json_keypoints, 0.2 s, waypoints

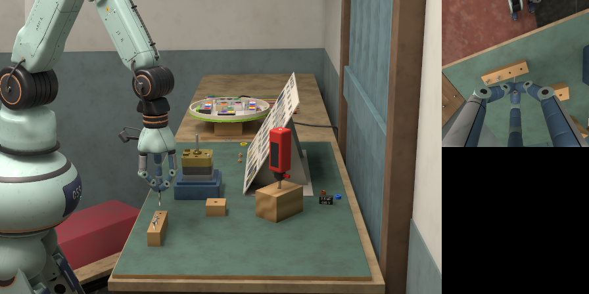R 355 -199 128, 1 -1 -100, 76 65 0, 0, tips 0 -9 146, 7 4 146, -6 4 145. Base. Camera 614 -1718 693, -7 95 -29, 100 6 -2
{"arm": {"points": [354.4, -197.9, 248.1, 347.5, -205.8, 128.1, 363.0, -192.6, 128.1], "thumb": [0.0, -8.8, 145.5], "index": [7.2, 4.0, 145.5], "middle": [-6.4, 3.7, 145.4]}, "base": [0.0, 0.0, 0.000]}

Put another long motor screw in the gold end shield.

{"arm": {"points": [367.7, -158.5, 273.1, 361.6, -166.1, 153.1, 375.4, -151.4, 153.1], "thumb": [0.0, -5.8, 143.9], "index": [3.2, 1.6, 142.7], "middle": [-1.1, 1.1, 142.3]}, "base": [0.0, 0.1, 0.000]}
